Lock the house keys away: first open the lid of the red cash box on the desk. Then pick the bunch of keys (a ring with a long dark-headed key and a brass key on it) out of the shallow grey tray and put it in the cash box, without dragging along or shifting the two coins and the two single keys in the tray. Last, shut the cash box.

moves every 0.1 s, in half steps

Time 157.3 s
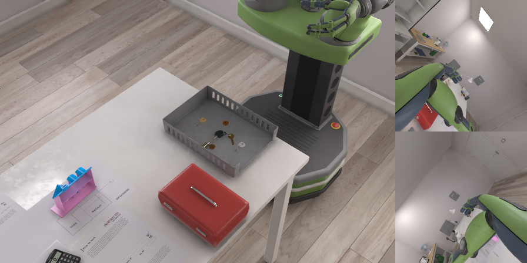C546 R471685582501507400400499499118t515472641i523610644m506610644e513635717 L570687545400507499499504600118t515527641i523390644m506390644e675637633

R500498502 L500498502m500501500
L496510497496500497500t500495502i500506500m500506500
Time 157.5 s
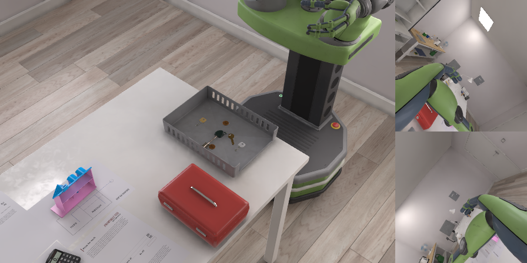C546 R471685582501507400400499499118t515472641i523610644m506610644e513635717 L570687545400507499499504600118t515527641i523390644m506390644e675637633

L486528488491500493500t500489502i500512500m500512500
L475554475484498486500t500489502i500512500m500512500
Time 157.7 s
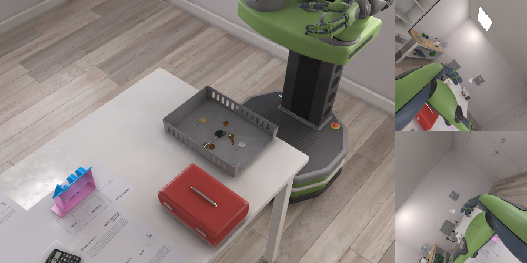C546 R471685582501507400400499499118t515472641i523610644m506610644e513635717 L569689544400508499500506600106t515520643i523399644m506399644e674637632

L463578462477498479500t500492503i500512500m500512500
L454598453472498473500t500490500i500512500m500512500
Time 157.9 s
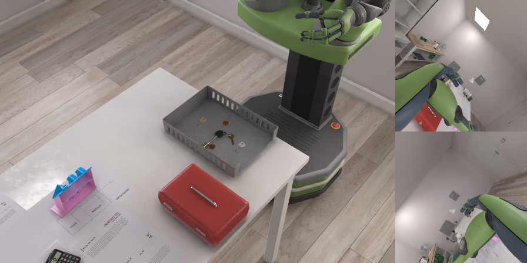C546 R471685582501507400400499499118t515472641i523610644m506610644e513635717 L566695541401514498500512599095t515516645i523406644m506406644e670636626

L447612448468498470500i500512500m500512500
L445618444466498468500t500495498i500512500m500512500
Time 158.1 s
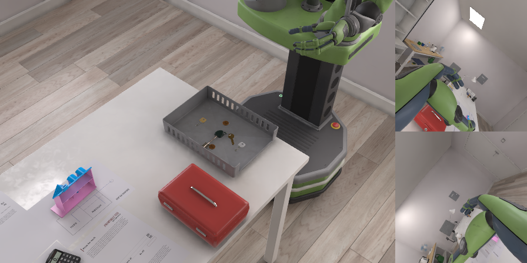C546 R471685582501507400400499499118t515472641i523610644m506610644e513635717 L562704537402521496500521598079t515508644i523414644m506414644e664635616

L443622445464496468500t500495500i500512500m500512500
L443622445464496466500t500493499i500505500m500505500
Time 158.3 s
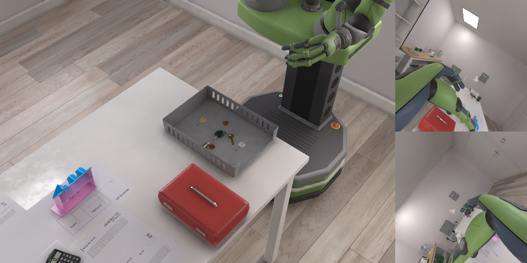C546 R471685582501507400400499499118t515472641i523610644m506610644e513635717 L557714532404528493502530595072t515508645i523421644m506421644e658637605

L443622447464496466500t500491499i500504500m500504500
L443622447464496466500t500493500
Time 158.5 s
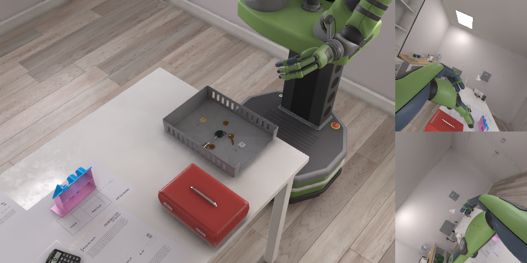C546 R471685582501507400400499499118t515472641i523610644m506610644e513635717 L554721529406534490503537593067t515504645i523422644m506422644e651639594

L441622447464498468500
L441624445464498468500t500492502i500507499m500504499
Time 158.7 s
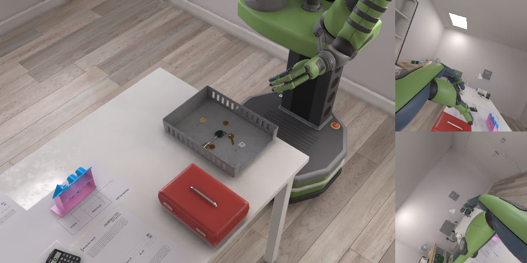C546 R471685582501507400400499499118t515472641i523610644m506610644e513635717 L548733523410542485507547588060t515498645i523424644m506423644e643644585

L441624445464498468500t500498500i500501500m500501500
L441624447464496466500t500495501i500502500m500501500
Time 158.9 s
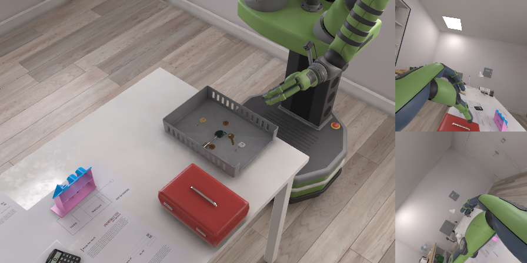C546 R471685582501507400400499499118t515472641i523610644m506610644e513635717 L544743519414547480511555583055t515496646i523426644m506425643e635649576

L441624447464496466500t500499500i500497501m500498501
L441624447464496466500i500498500m500499500
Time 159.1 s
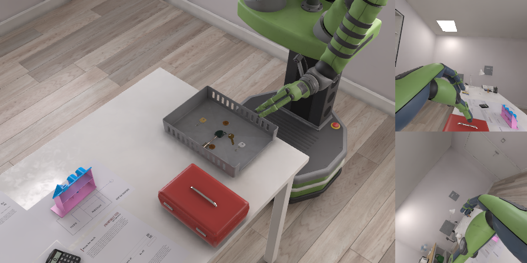C546 R471685582501507400400499499118t515472641i523610644m506610644e513635717 L539753514419552474515561578055t515494646i523425644m506424644e627655569

L441624447464496468500m500499500
L441624447464496468500
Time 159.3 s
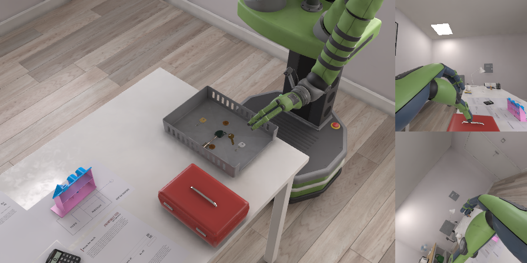C546 R471685582501507400400499499118t515472641i523610644m506610644e513635717 L535763510423556469520567572055t515495646i523424644m506424644e619662563

L439624449466496468500
L439624447466498466500
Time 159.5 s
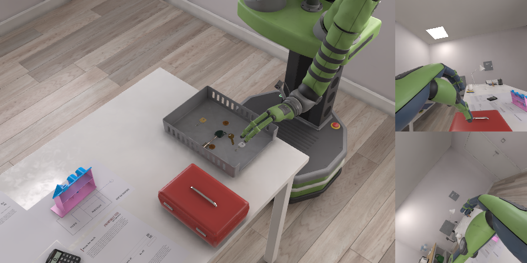C546 R471685582501507400400499499118t515472641i523610644m506610644e513635717 L531772506428559463525572565056t515495646i523424644m506424644e611670559

L441624447464498466500
L441622449464498466500e396614475
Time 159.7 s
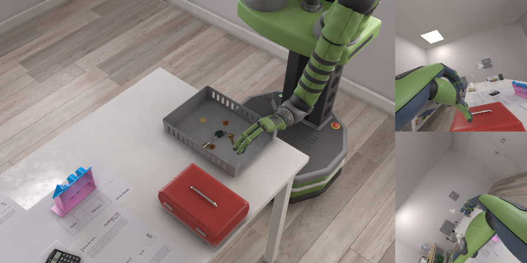C546 R471685582501507400400499499118t515472641i523610644m506610644e513635717 L526782501434561457531575558056t515495646i523424644m506424644e604678556

L443618451466496470500e401616482
L448606458470496473500
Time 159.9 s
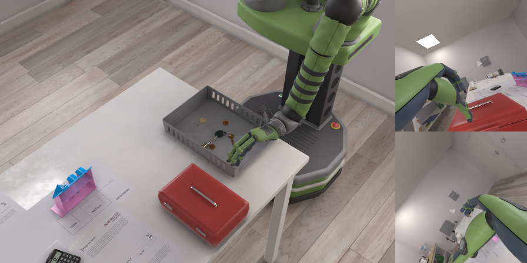C546 R471685582501507400400499499118t515472641i523610644m506610644e513635717 L523789498438562452535577553056t515495646i523424644m506424644e596687555

L457588465475498477500
L471562475482498482500
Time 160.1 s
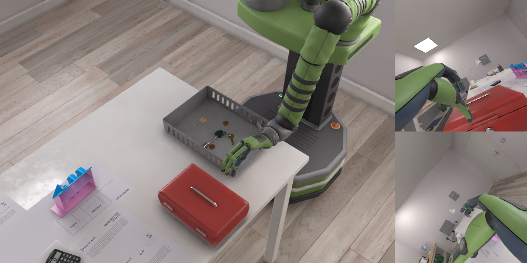C546 R471685582501507400400499499118t515472641i523610644m506610644e513635717 L519798494443562446541578547056t515495646i523424644m506424644e590695554

L484536486
hold
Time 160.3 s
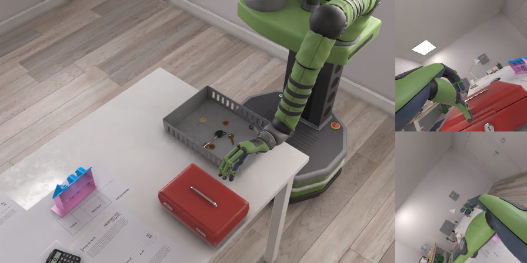C546 R471685582501507400400499499118t515472641i523610644m506610644e513635717 L517801493445562444543578544056t515495646i523424644m506424644e587699554

hold
hold
hold
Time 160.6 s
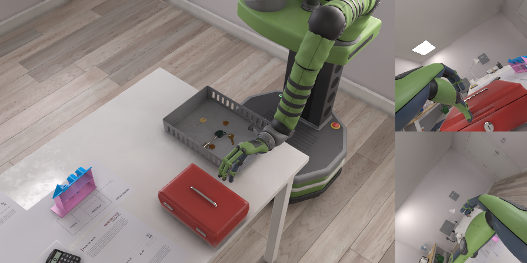C546 R471685582501507400400499499118t515472641i523610644m506610644e513635717 L517802492445562444543579544056t515495646i523424644m506424644e587700554

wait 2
L502496502
hold
L502494502
hold
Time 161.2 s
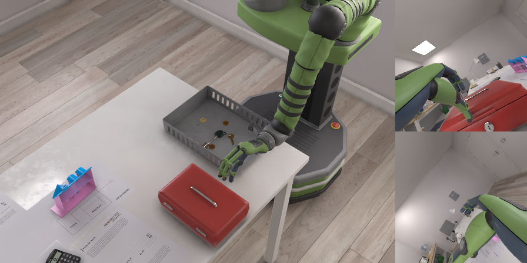C546 R471685582501507400400499499118t515472641i523610644m506610644e513635717 L518802492445562444543578544056t515495646i523424644m506424644e587699554

hold
hold
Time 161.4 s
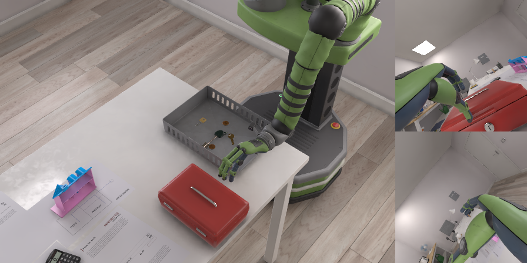C546 R471685582501507400400499499118t515472641i523610644m506610644e513635717 L518801493445562444543578544056t515495646i523424644m506424644e587699554

L500502502498500500500
L500518500496500502500
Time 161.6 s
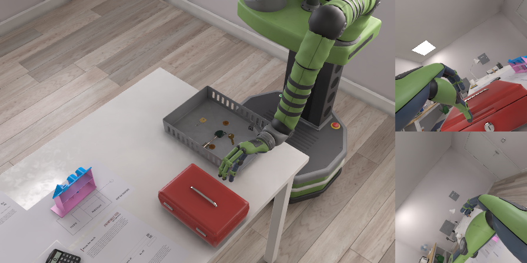C546 R471685582501507400400499499118t515472641i523610644m506610644e513635717 L517801493445562444543579544056t515495646i523424644m506424644e587699554

L500538498495500505500
L498556496493500507500
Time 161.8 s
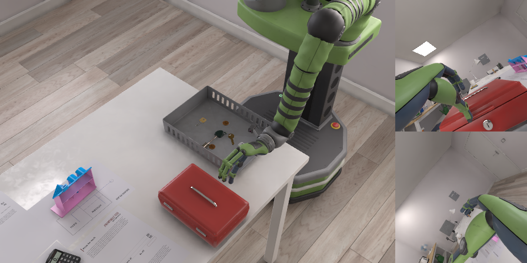C546 R471685582501507400400499499118t515472641i523610644m506610644e513635717 L517804492444560443542580543056t515495646i523424644m506424644e586702554

L495560495491500509500
L491548491491500509500
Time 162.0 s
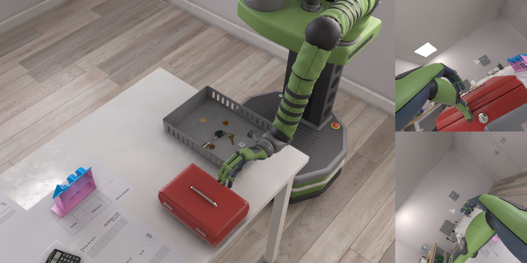C546 R471685582501507400400499499118t515472641i523610644m506610644e513635717 L517809492443558442541582541056t515495646i523424644m506424644e585708553

L490530487491500507500
L491506489
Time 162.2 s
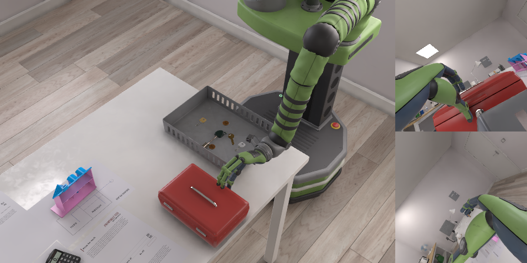C546 R471685582501507400400499499118t515472641i523610644m506610644e513635717 L516811490442555440539583539056t515495646i523424644m506424644e585713552

L495486493495500505500
L498464496
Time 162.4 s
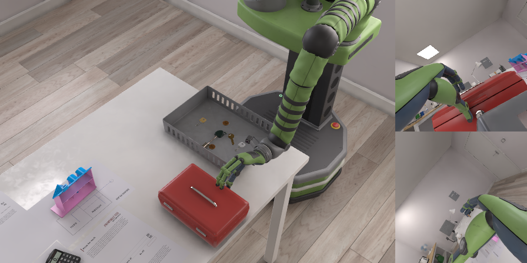C546 R471685582501507400400499499118t515472641i523610644m506610644e513635717 L515810490441554440538584538056t515495646i523424644m506424644e584714552

L498442498
L493418493
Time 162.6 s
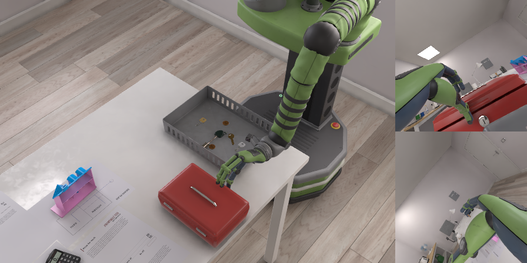C546 R471685582501507400400499499118t515472641i523610644m506610644e513635717 L515808490441554440538584538059t515498645i523424644m506424644e585712552

L486398486500500500500t499497500
L474386471504500498500t499496500
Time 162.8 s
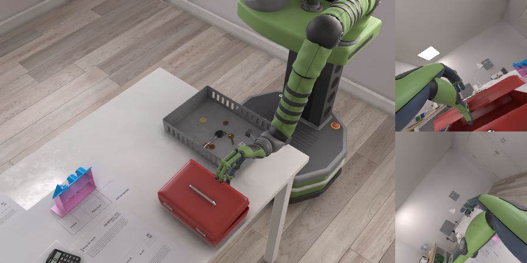C546 R471685582501507400400499499118t515472641i523610644m506610644e513635717 L514800489441554440538584538059t515498645i523424644m506424644e586706553

L462378456507500493500
L450380440509500491500t500495501
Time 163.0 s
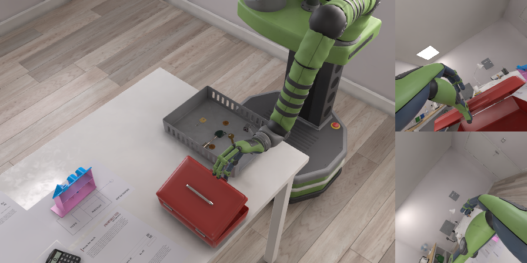C546 R471685582501507400400499499118t515472641i523610644m506610644e513635717 L512793487442555440539583539057t514496645i523424644m506424644e587699554

L440386427511500491500
L433400418509500491500
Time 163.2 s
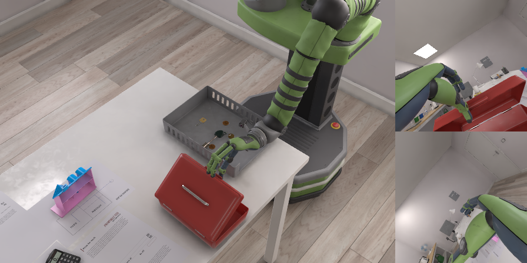C546 R471685582501507400400499499118t515472641i523610644m506610644e513635717 L507783480444559442542580542056t514495646i523424644m506424644e588693556

L429414414509500493500
L429432414t501497500
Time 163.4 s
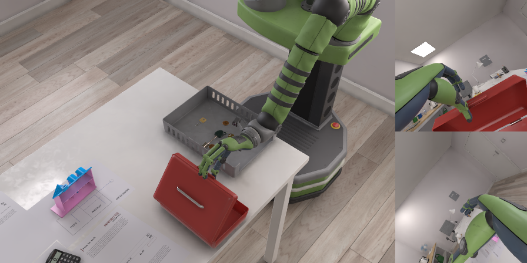C546 R471685582501507400400499499118t515472641i523610644m506610644e513635717 L501777474445562444543579544055t514494646i523424644m506424644e588690557

L431448418505498495500t501498500
L436464423505498495500
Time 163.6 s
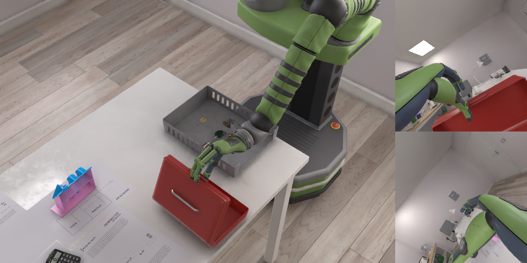C546 R471685582501507400400499499118t515472641i523610644m506610644e513635717 L496773467446563445544577545053t515492646i523424644m506424644e587692557

L441476429505500495500
L448482438505500495500t500501500
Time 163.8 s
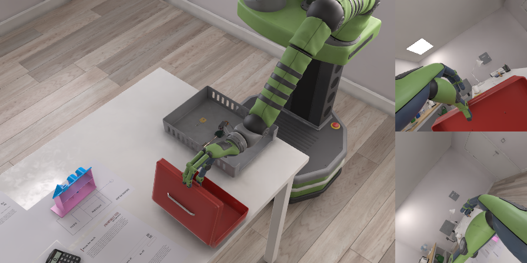C546 R471685582501507400400499499118t515472641i523610644m506610644e513635717 L491772462447565446545576547053t515492646i523424644m506424644e585695557

L457488447503500496500t500502500
L473492463t500503500
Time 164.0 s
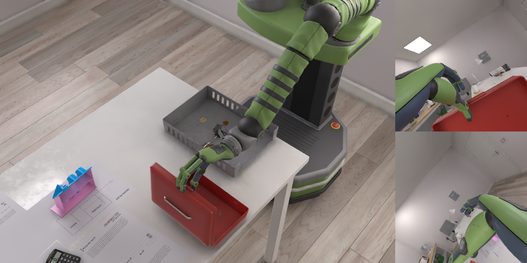C546 R471685582501507400400499499118t515472641i523610644m506610644e513635717 L487771458448567447546575548054t515493646i523424644m506424644e584699556

hold
hold
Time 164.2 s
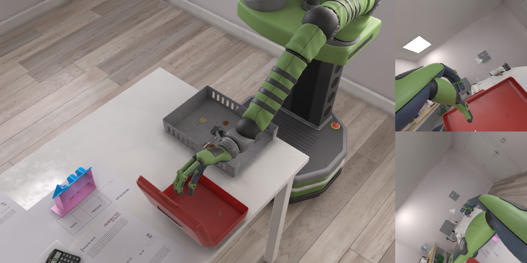C546 R471685582501507400400499499118t515472641i523610644m506610644e513635717 L486771456448567447547574548056t515495646i523424644m506424644e583702556

L500498500500500500500
L500498502
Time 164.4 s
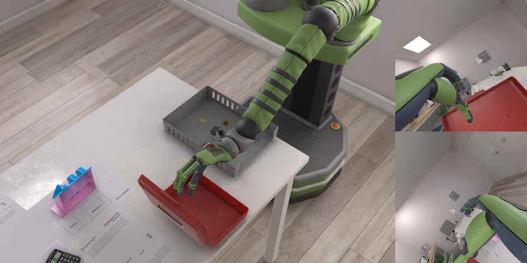C546 R471685582501507400400499499118t515472641i523610644m506610644e513635717 L486771456448567447547574548056t515495646i523424644m506424644e583702556

hold
hold
L505500522500506496500t500498500i500503500m500503500
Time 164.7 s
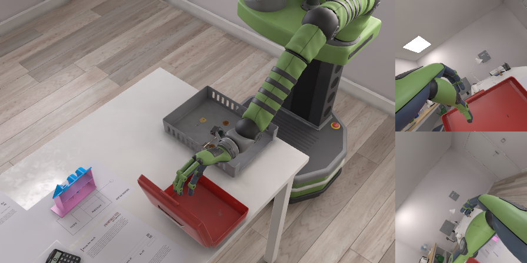C546 R471685582501507400400499499118t515472641i523610644m506610644e513635717 L486771456448567447547574548056t515495646i523424644m506424644e583702556

L511506543501514492500t500496500i500505500m500505500
L517510574500526484500t500496500m500505500e523448505
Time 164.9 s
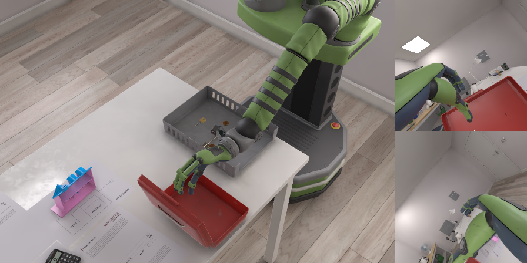C546 R471685582501507400400499499118t515472641i523610644m506610644e513635717 L487771458448568448549574547052t515493646i523427644m506426644e583700556

L524516598501534480500t499500500i500501500m500501500
L526518614501540476500t500493501i500504499m500502499
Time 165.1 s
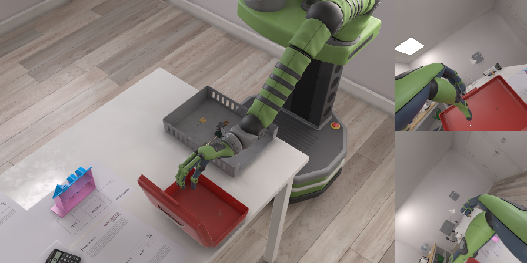C546 R471685582501507400400499499118t515472641i523610644m506610644e513635717 L488773465448570452556571543048t515491646i523429644m506429644e586696557

L529522621503542473500t500498500i500501500m500501500
L530522625502544471500t500495501i500503500m500502500
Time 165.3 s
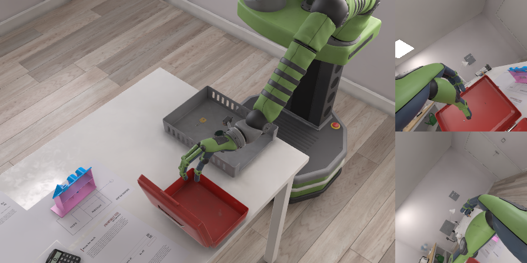C546 R471685582501507400400499499118t515472641i523610644m506610644e513635717 L490774474448573457564567536043t515488647i523431643m506429643e588690557

L530522627502544471500t500501500i500499501m500500501
L530522627502544471500
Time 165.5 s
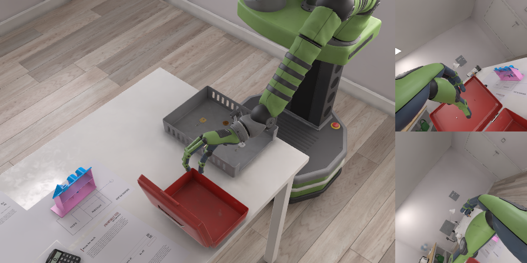C546 R471685582501507400400499499118t515472641i523610644m506610644e513635717 L493777483449577463573562529042t515487647i523431644m506430644e592685558

L528522628502544471500m500499500
L528522628502544471500
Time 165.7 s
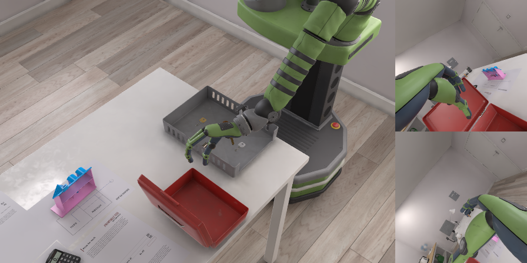C546 R471685582501507400400499499118t515472641i523610644m506610644e513635717 L495778490450580467578558522044t515488647i523430644m506429644e594681559

L528522628502544471500e520458518
L528522629502544471500e513460521
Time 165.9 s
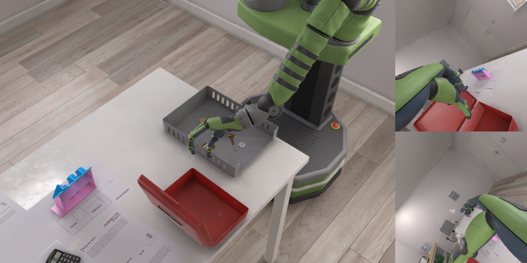C546 R471685582501507400400499499118t515472641i523610644m506610644e513635717 L498780503453585474586551511044t515489647i523430644m506429644e596678560

L528522629502544471500
L526522630502544471500
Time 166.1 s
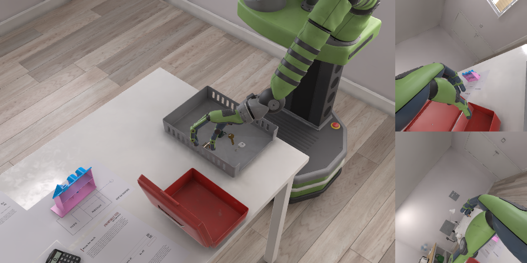C546 R471685582501507400400499499118t515472641i523610644m506610644e513635717 L500782512457588479590544501044t515489647i523430644m506429644e597675562

L526524628502544471500
L526528624502544471500
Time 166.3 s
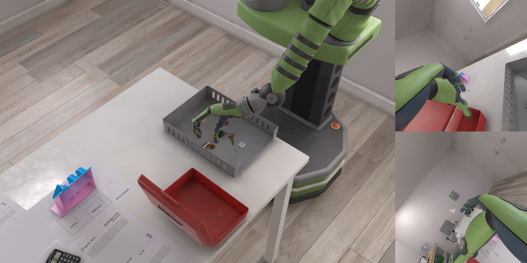C546 R471685582501507400400499499118t515472641i523610644m506610644e513635717 L502784520460590483592539493044t515489647i523430644m506429644e597672564

L523534620502544471500
L522542610502544471500
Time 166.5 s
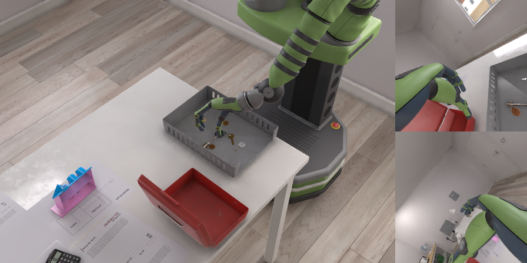C546 R471685582501507400400499499118t515472641i523610644m506610644e513635717 L505787531466593488593531480044t515489647i523430644m506429644e597670565

L521550602502544471500
L518560595502544471500
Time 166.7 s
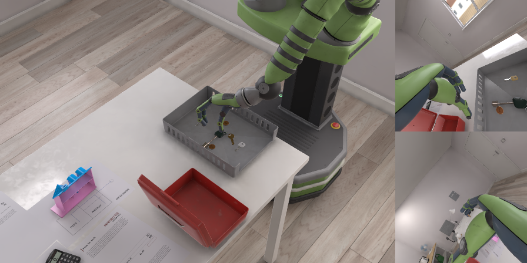C546 R471685582501507400400499499118t515472641i523610644m506610644e513635717 L507791540472596492592524469044t515489647i523430644m506429644e594670567

L515572587502544471500
L514584577500542472500
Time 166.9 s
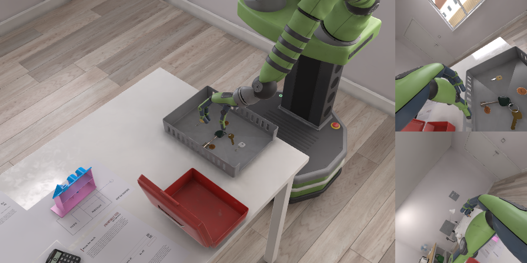C546 R471685582501507400400499499118t515472641i523610644m506610644e513635717 L508796547478598495590518459044t515489647i523430644m506429644e590671569

L511592569500542472500
L510600561500542472500
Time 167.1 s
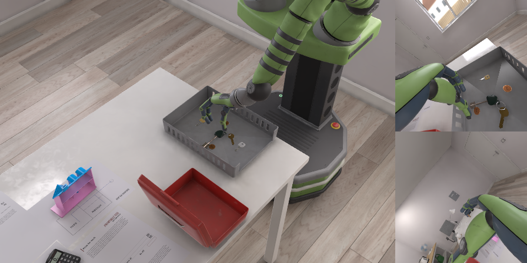C546 R471685582501507400400499499118t515472641i523610644m506610644e513635717 L510803552485599497586511449044t515489647i523430644m506429644e584674570

L509602557500542472500
L508592547501538476500
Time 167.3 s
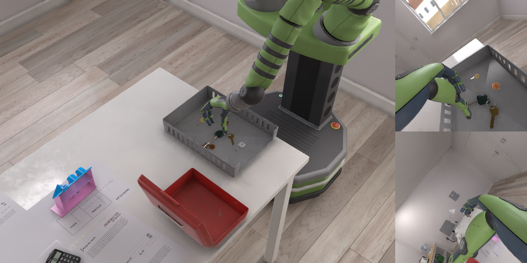C546 R471685582501507400400499499118t515472641i523610644m506610644e513635717 L511811556492600498580505440044t515489647i523430644m506429644e577679572

L507576537501530480500
L505550526500520486500
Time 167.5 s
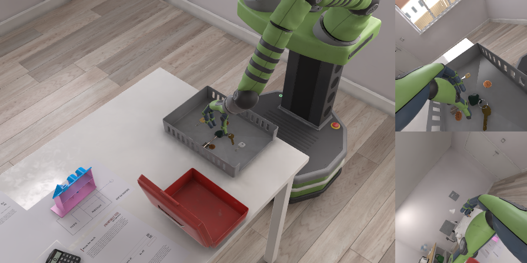C546 R471685582501507400400499499118t515472641i523610644m506610644e513635717 L512817560498600499574501433044t515489647i523430644m506429644e572684574

hold
hold
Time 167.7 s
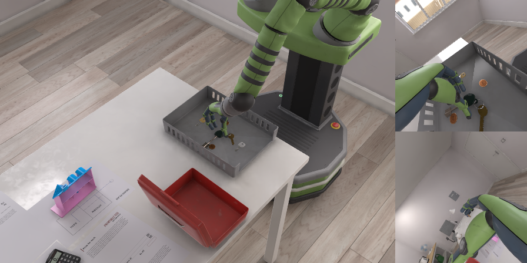C546 R471685582501507400400499499118t515472641i523610644m506610644e513635717 L512821561501600499571498430044t515489647i523430644m506429644e569687575

hold
hold
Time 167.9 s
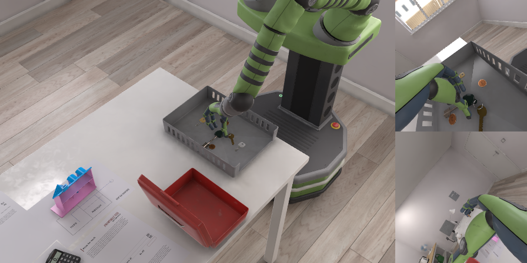C546 R471685582501507400400499499118t515472641i523610644m506610644e513635717 L512821561502600499571498430044t515489647i523430644m506429644e569687575

hold
L500500502
L499502504500502502500
L499506506500504502500
